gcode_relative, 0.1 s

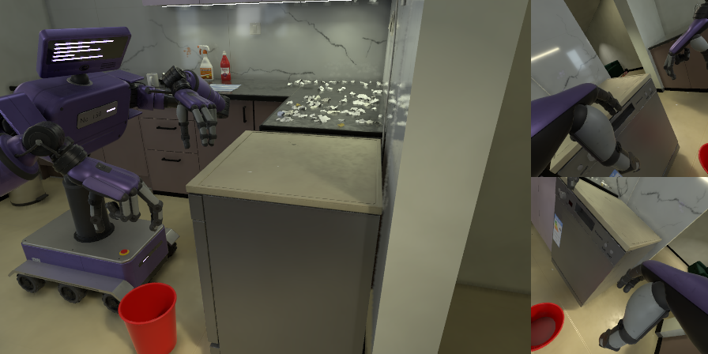R 698 -531 764, -1 2 -100, 92 39 -1, 137, tips 27 -1 218, 41 162 219, 11 163 219, -17 71 116, -38 68 104. L 704 -32 862, 19 -27 -94, -84 46 -30, 140, tips 26 2 218, 41 -163 220, 11 -164 219, -17 -70 116, -38 -68 104. Camera 1383 -1312 1347, -26 87 -42, 96 27 -2

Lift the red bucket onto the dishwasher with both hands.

T1 G91 G1 X0.0 Y4.2 Z-13.9 A0.3 B0.0 C2.9 S131.0
T2 G91 G1 X-7.4 Y-10.8 Z-18.9 A-1.3 B-1.4 C-3.1 S130.0
T2 M100 (thumb) -0.4 -4.4 0.0
T2 M100 (index) 0.0 1.2 0.0
T2 M100 (middle) 0.0 1.7 0.0
